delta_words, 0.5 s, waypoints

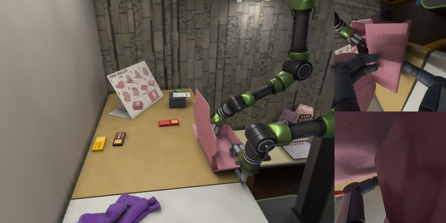R 161 627 986, -61 66 -43, 39 -22 -89, 0, tips 0 -8 128, 12 6 129, -12 7 129. L 248 585 727, -14 63 76, 5 77 -63, 46, tips 0 32 130, 12 -31 131, -12 -31 130. Base. Camera 643, -2 43 90, 100 4 0

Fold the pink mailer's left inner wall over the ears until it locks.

R right 1 down 4 tipaway 0t500507498i500487489m500492496 L left 7 up 9 away 40 tipnear 18 ccw 1 tipright 3 open 1t500501499i500499500m500500500 B500500500
